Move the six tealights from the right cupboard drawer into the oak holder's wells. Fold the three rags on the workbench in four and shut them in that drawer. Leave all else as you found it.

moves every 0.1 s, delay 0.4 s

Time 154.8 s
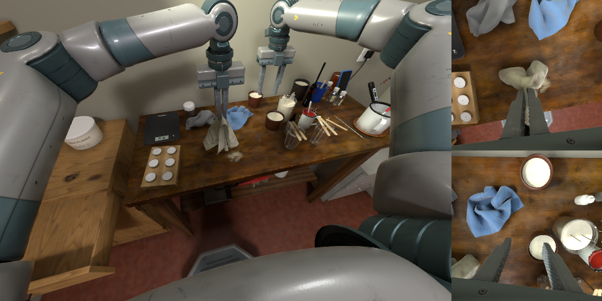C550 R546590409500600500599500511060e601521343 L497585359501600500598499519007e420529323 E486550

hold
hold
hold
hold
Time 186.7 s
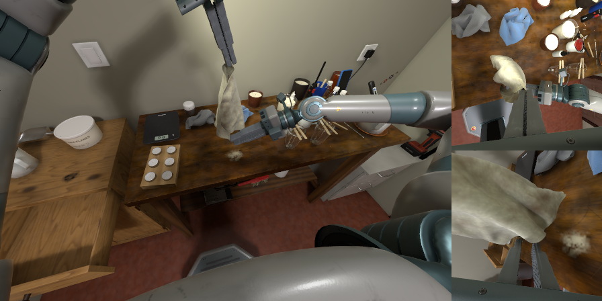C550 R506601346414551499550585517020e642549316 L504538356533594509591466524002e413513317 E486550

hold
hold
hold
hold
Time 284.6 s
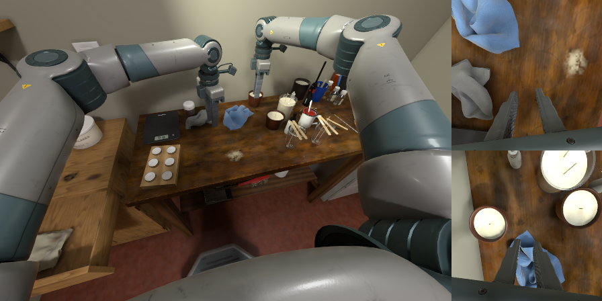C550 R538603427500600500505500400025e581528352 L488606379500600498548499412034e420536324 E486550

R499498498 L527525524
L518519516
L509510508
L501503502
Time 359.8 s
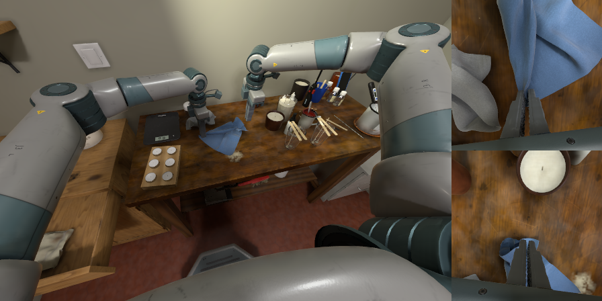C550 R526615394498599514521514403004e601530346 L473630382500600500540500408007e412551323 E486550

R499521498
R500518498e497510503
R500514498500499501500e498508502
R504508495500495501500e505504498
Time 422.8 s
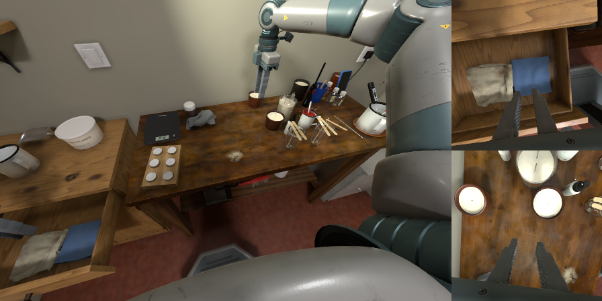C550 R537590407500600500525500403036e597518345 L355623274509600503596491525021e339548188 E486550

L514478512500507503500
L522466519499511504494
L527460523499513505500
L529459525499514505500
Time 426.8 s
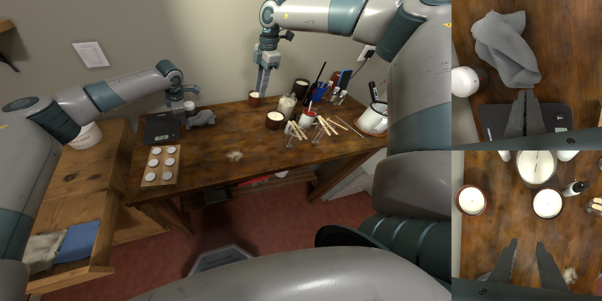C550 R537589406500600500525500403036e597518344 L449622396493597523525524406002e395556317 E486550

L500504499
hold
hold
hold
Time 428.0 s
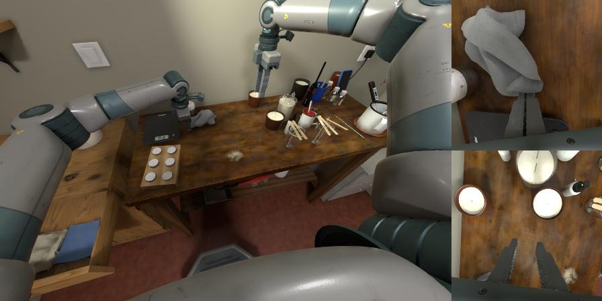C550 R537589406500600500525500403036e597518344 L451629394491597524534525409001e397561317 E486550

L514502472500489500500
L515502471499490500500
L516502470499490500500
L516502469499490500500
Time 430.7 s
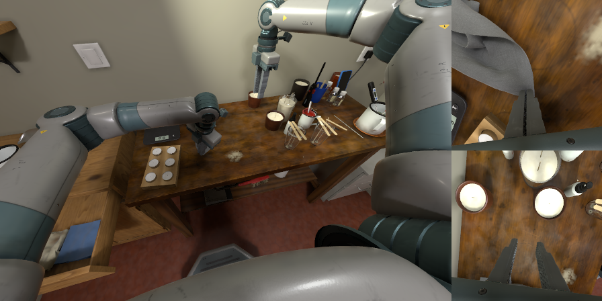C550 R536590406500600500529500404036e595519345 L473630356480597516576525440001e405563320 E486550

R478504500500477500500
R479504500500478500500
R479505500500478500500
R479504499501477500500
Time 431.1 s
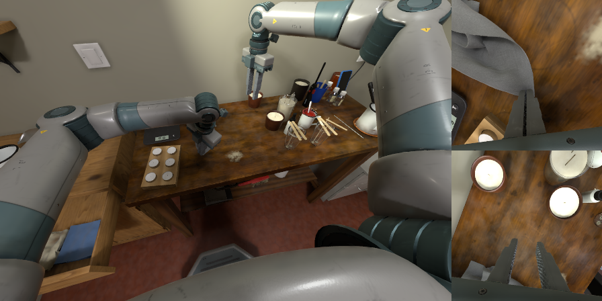C550 R528592407500600500556500417036e590520348 L473630356480597516576525440001e405563320 E486550

R479504499501477500500
R478504500500477500500e478504506
R478504500500478500500
R478504500500478500500
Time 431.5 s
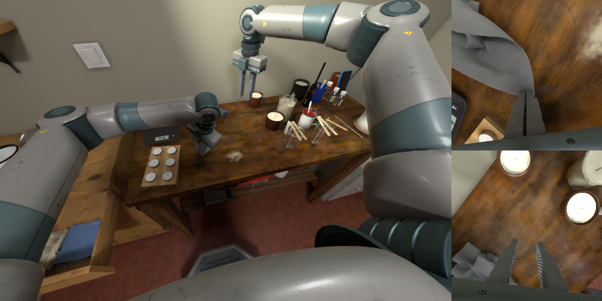C550 R521594407500600500576500435036e585522350 L473630356480597516576525440001e405563320 E486550

R478505500500477500500
R479504500500477500500
R479505499500477500500
R479505499501477500500
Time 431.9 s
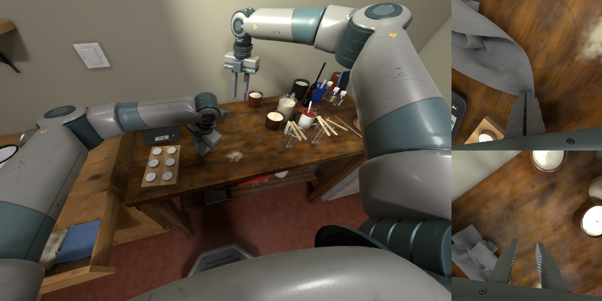C550 R514595407500600500590500457036e579523352 L473630356480597516576525440001e405563320 E486550

R478504500501477500500
R478504500500477500500
R480504500500479500500
R486503499500485500500
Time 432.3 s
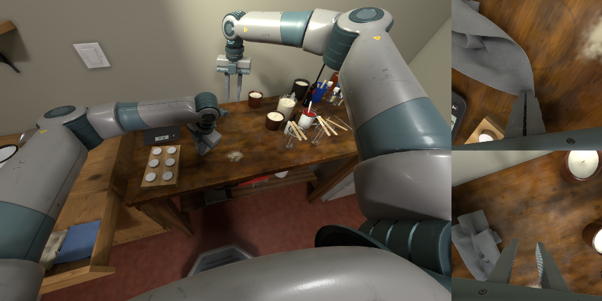C550 R507597408500600500598500483036e573525353 L473630356480597516576525440001e405563320 E486550

hold
hold
hold
hold
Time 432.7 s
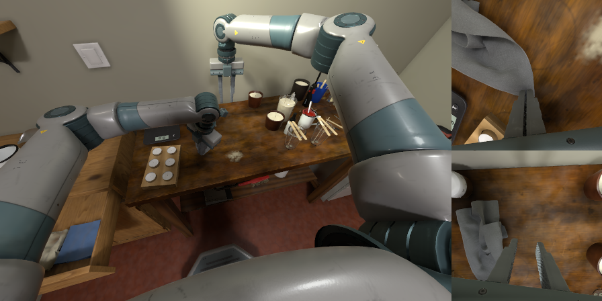C550 R500599408500600500600500509036e567528355 L473630356480597516576525440001e405563320 E486550

R506499500500507500500 L497502499499500499512
R512498500500514500500 L495501501498500499523
R518497500500520500500 L493502502498500498500
R519497500500522500500 L493503503498500498512
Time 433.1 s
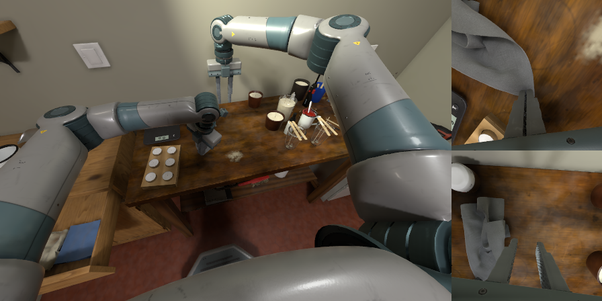C550 R499600408500600500599500516036e565528355 L473630356480597516576525440001e405563320 E486550

R520498500500522500500e512496498 L491502504498499498500
R519498500500522500500 L492503503497500498500
R519498500500522500500 L493504503495500495500
R519497500500522500500 L495505501493500492500
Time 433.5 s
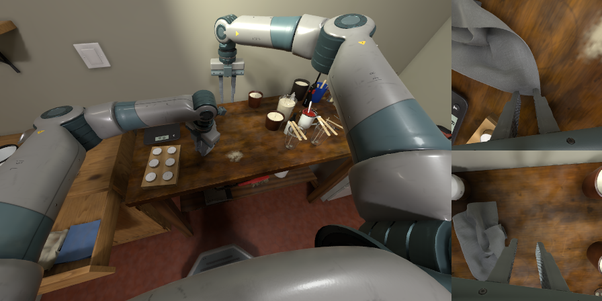C550 R503599409500600500600500501036e568528355 L472629357482597515577523440035e404563320 E486550

R519497500500521500500 L496506500491499489500
R518497500500521500500 L497506500491499488494
R518497500500521500500 L497505499493500491500
R518497500500522500500 L498503499496500495496
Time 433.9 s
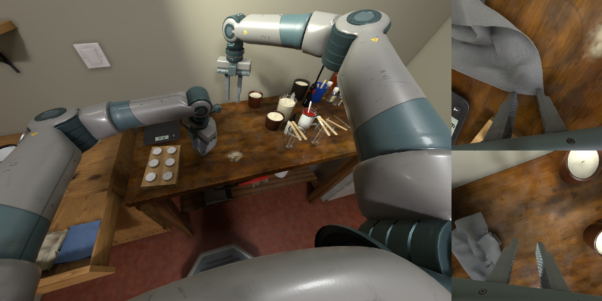C550 R509599409500600500597500475036e573526354 L470629358487599510577516439036e401564319 E486550

R519497500500522499500 L498502499499500499500
R520498499500522499500 L499502499500500501495
R520498499500521500500
R520497500500521500500 L499502499500500500496
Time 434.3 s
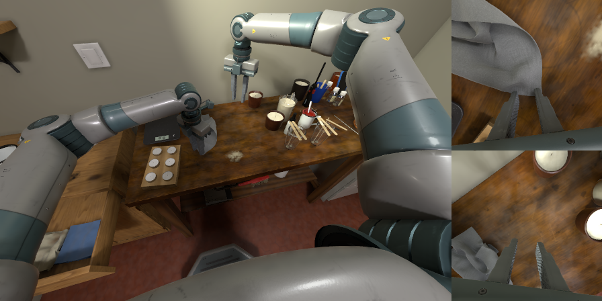C550 R516598409500600500588500452036e579525352 L470631358500600500579500438027e396567316 E486550

R519497500500521500500
R517497500500521500500e508497497
R512498499500515500500e504496498
Re501498499
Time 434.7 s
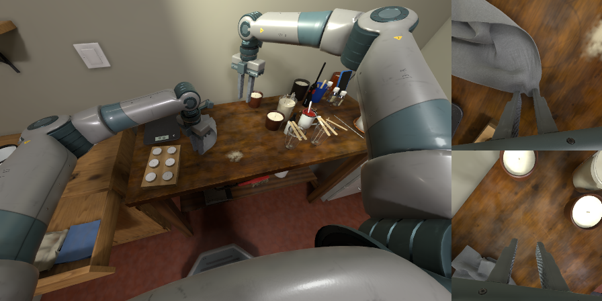C550 R523598410500600500572500431036e584525351 L470631358500600500579500438018e396568316 E486550

hold
L498501499500500501495
hold
hold
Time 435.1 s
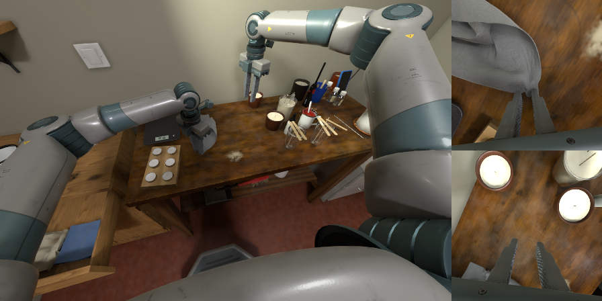C550 R528597410500600500556500417036e588523349 L470631358500600500579500438018e396568316 E486550

L498501498500499500500
L499501498500499500493
L499501498500499500493
L499501499500500500495
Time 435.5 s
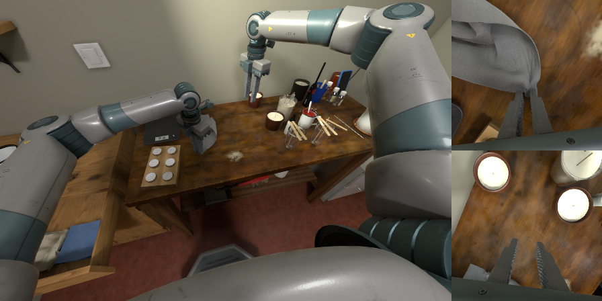C550 R528597410500600500555500417036e588523349 L470631358500600500579500438013e396568316 E486550

hold
hold
hold
L499490500
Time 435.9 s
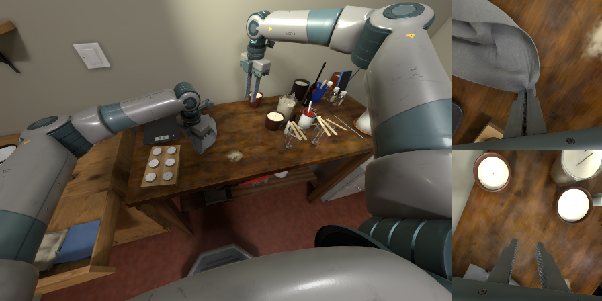C550 R528597410500600500555500417036e588523349 L470631358500600500579500439001e396568316 E486550

L499477501
L500465503
L502459504500501500500
L503454505500505500500
L504449507500510500500
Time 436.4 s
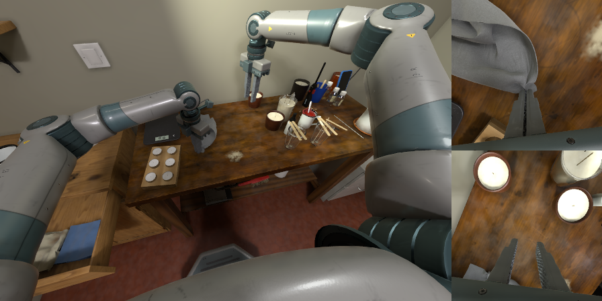C550 R528597410500600500555500417036e588523349 L470629358500600500579500439001e396567316 E486550

L504445509500514500500e512461508
L505443510500516500500e512450506
L505441511500517500500e514448505
L506441510500517500500e515451503
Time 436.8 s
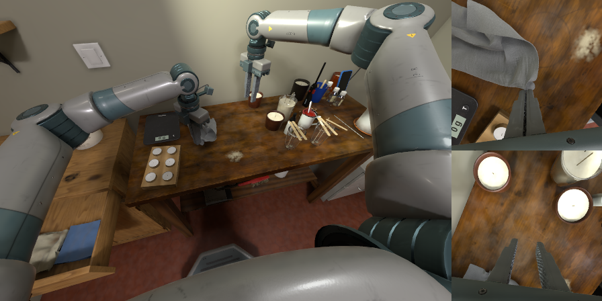C550 R528597410500600500555500417036e588523349 L470616360500600500577500436001e397560317 E486550

L506441510500516500500e517450501
L506442509500516500500e517453499
L506442508500514500500e519450497
L505443507500513500500e519453495
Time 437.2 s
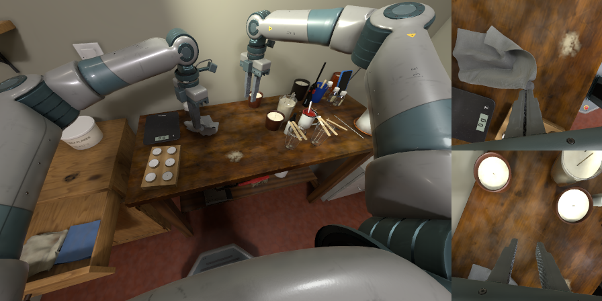C550 R528597410500600500555500417036e588523349 L472597364500600500564500423001e401545319 E486550

L505443506501512500500e520456495
L505443505501512500500e521455492
L505443504501512500500e522459492
L505444504500512500500e526458490
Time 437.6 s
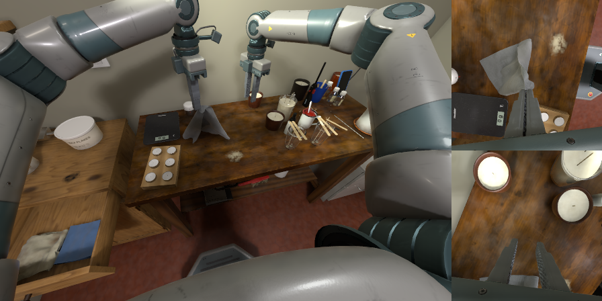C550 R528597410500600500555500417036e588523349 L474577367500600499549500413001e406528319 E486550

L505444504500512500500e528461490
L505447504500511500500e530463490
L504461502501508500500e522475493
Le513488496
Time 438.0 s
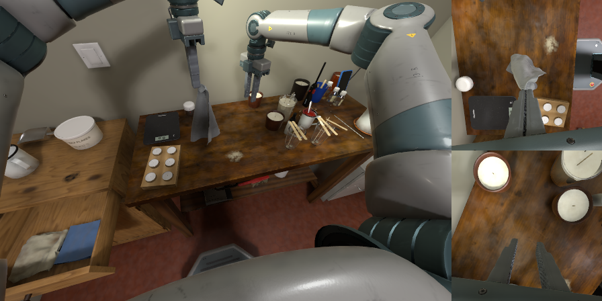C550 R528597410500600500555500417036e588523349 L476558370500600500537500407001e412512316 E486550

R499499499
hold
hold
L499499498
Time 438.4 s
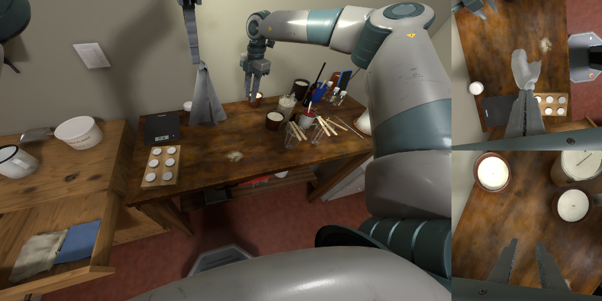C550 R528597410500600500555500417036e588523349 L478543371500600500526500403001e421500313 E486550

hold
hold
L498499497
L497499497
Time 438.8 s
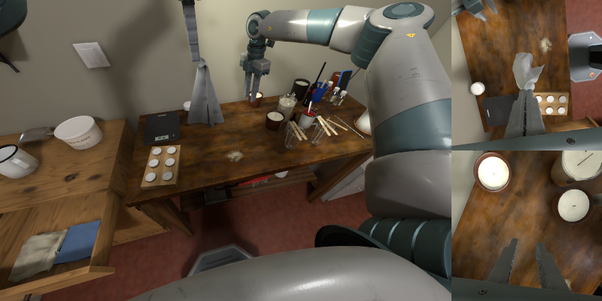C550 R528597410500600500555500417036e588523349 L478542371500600500525500403001e422498312 E486550

hold
hold
hold
hold
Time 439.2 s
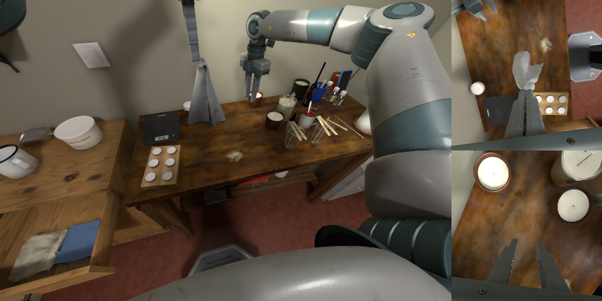C550 R528597410500600500555500417036e588523349 L478542371499600500525500403001e421498312 E486550

hold
hold
hold
hold
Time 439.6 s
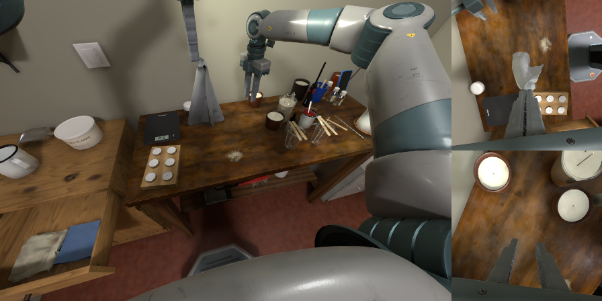C550 R528597410500600500555500417036e588523349 L478542371500600500525500403001e421498312 E486550

hold
hold
hold
hold
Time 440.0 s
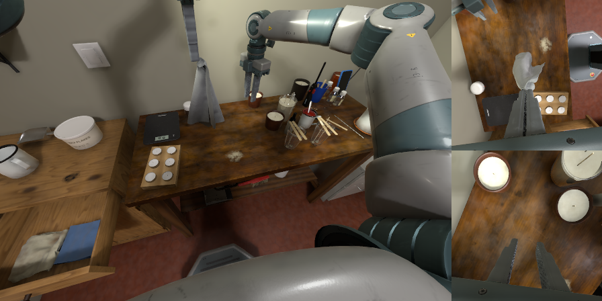C550 R528597410500600500555500417036e588523349 L478542371500600500525500403001e421498312 E486550

hold
hold
hold
hold
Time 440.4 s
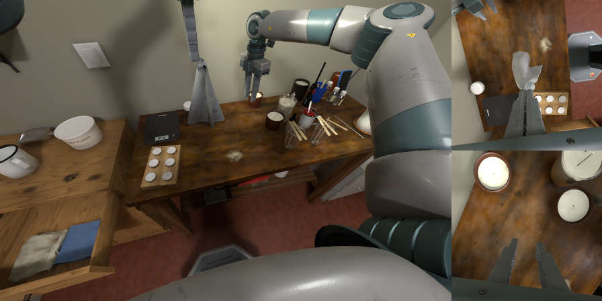C550 R528597410500600500555500417036e588523349 L478542371500600500525500403001e421498312 E486550

hold
hold
hold
hold
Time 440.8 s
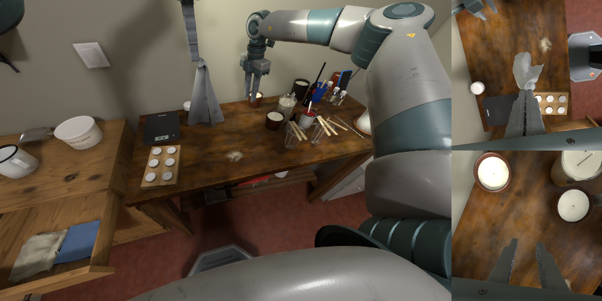C550 R528597410500600500555500417036e588523349 L478542371500600500525500403001e421498312 E486550

hold
hold
hold
hold
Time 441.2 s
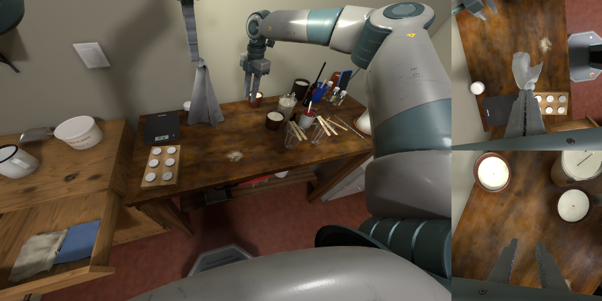C550 R528597410500600500555500417036e588523349 L478542371500600500525500403001e421498312 E486550

hold
hold
hold
hold
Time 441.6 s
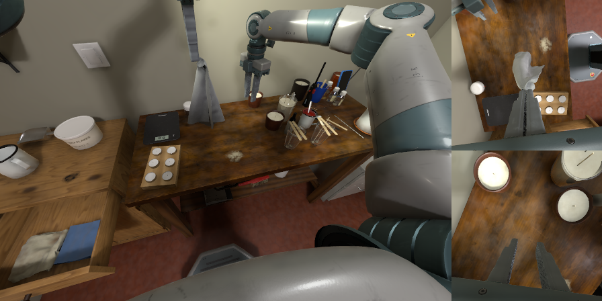C550 R528597410500600500555500417036e588523349 L478542371500600500525500403001e421498312 E486550

hold
hold
hold
hold
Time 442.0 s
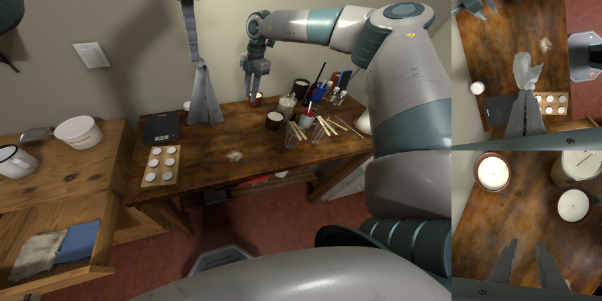C550 R528597410500600500555500417036e588523349 L478542371500600500525500403001e421498312 E486550

hold
hold
hold
hold
hold
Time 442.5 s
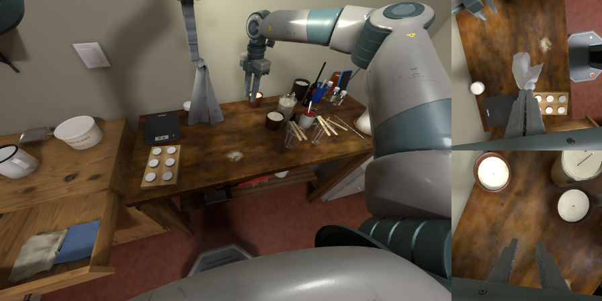C550 R528597410500600500555500417036e588523349 L478542371500600500525500403001e421498312 E486550

hold
hold
hold
hold
hold
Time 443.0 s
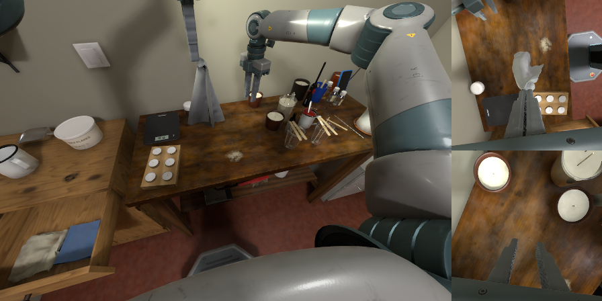C550 R528597410500600500555500417036e588523349 L478542371500600500525500403001e421498312 E486550

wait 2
R494498492498502506500 L499499498500493500500
R490497487495503512503 L499499498500485500500
R487496482492505517500 L499499498500479500500
R486495481492505519500 L500499498500477500500
R485494481491505519500 L500499498500476500500
R484494481492504519503 L499499498500476500500e503496499
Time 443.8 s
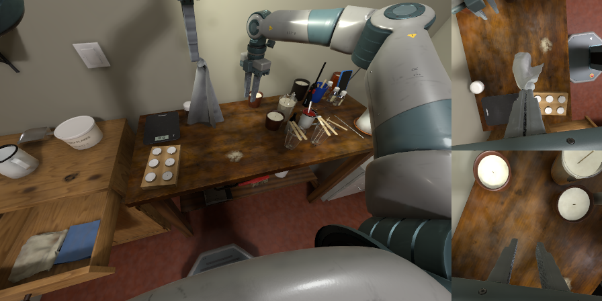C550 R527597409497600499554501416036e589523349 L478542371499600500529500404001e421498312 E486550

R484494481491504519500 L499499498500476500500
R485493481492505520500 L498499498500476500500
R485493481491505520500 L499499498500476500500
R485493482491505520503 L499499498501476500500
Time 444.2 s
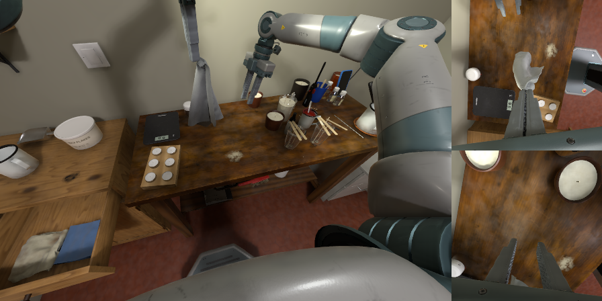C550 R523596403476596490549503413042e596528347 L478542371499600500553500415001e421498312 E486550

R485493482491505519500 L499499499501476500500
R485492482492505519500 L499499499500477500500e504498498
R485491482492505519500 L499499498500477499500
R487492482491505519503e518523491 L499499498500477500500
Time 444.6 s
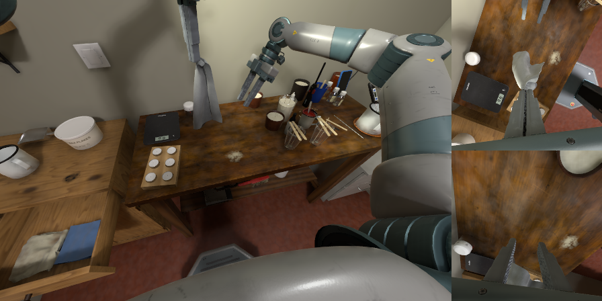C550 R518594397454587483543505410045e605534345 L478542371499600500575500434001e421496311 E486550

R487491483491505520500e516523492 L499499498500476500500
R487491483491504520500 L499499498500476500500
R487492483492504520500 L499500498501476500500
R486491483492505519500 L499500498501476500500
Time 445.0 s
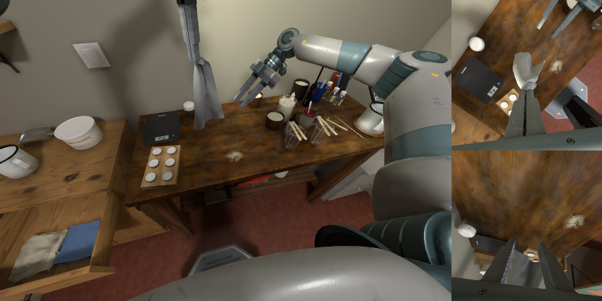C550 R513592392435573478537505407048e612541342 L478542371500600500590500456001e422495310 E486550

R487490483492505519500 L499499498500476500500e507500498
R488490484492505518503e511525491 L499498498500478499500
R492493489494503513500 L499499499500484500500
hold
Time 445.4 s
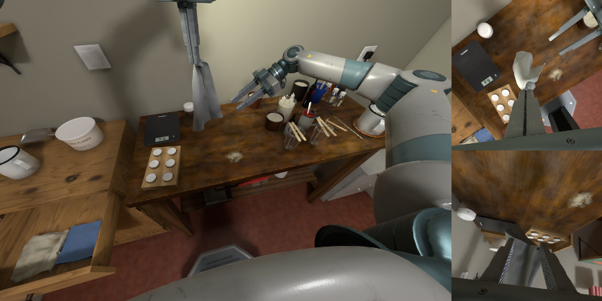C550 R509591386419554475531503405048e618550338 L478543371499600500599501483001e421494309 E486550

hold
L499499498
hold
hold
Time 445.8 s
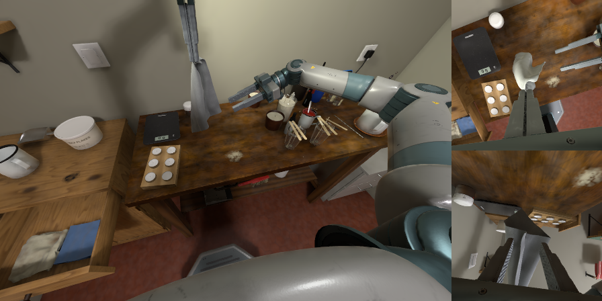C550 R505587382410536476526500403051e622557335 L478542371499600500600501507001e422491308 E486550

hold
hold
hold
hold
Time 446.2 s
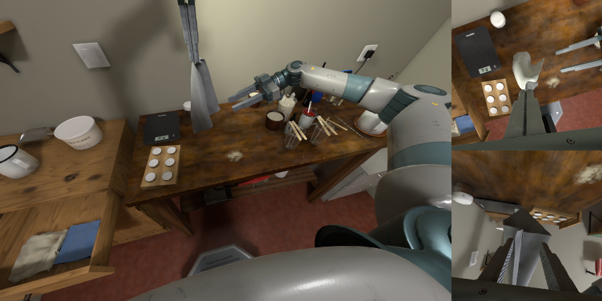C550 R505586382409535476526500403051e623557334 L478542371499600500600501508001e423491308 E486550

hold
hold
hold
hold
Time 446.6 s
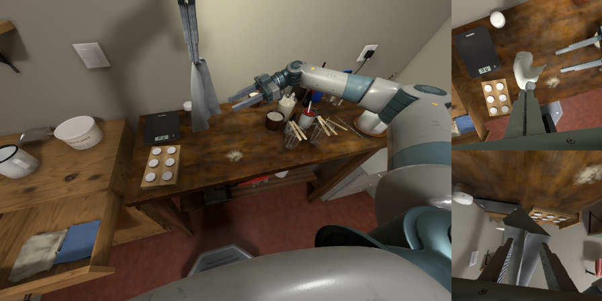C550 R505587382409535476526500403051e623557334 L478542371499600500600501508001e423491308 E486550

hold
hold
hold
hold
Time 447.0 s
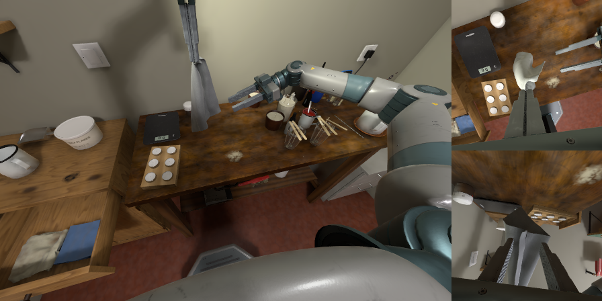C550 R505587382409535476526500403051e623557334 L478542371499600500600501508001e423491308 E486550

hold
hold
hold
hold
